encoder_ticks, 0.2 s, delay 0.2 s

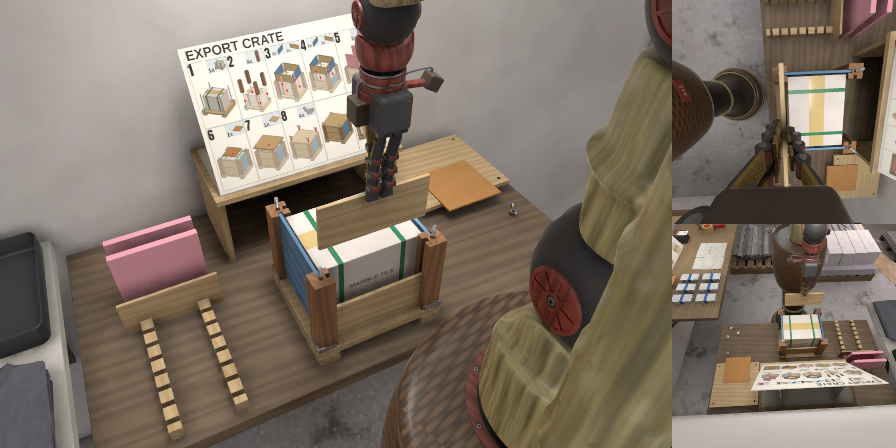R joints 21 -3 40 109 2 34 -95, 437 -147 383, 2 1 -100, 96 -28 2, 7. Torso joints 409. Base. Camera -40 346 917, 57 -48 -67, -67 -75 -3
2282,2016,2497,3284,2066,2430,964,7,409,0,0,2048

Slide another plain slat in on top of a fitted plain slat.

2291,2059,2536,3275,2054,2359,963,7,409,0,0,2048
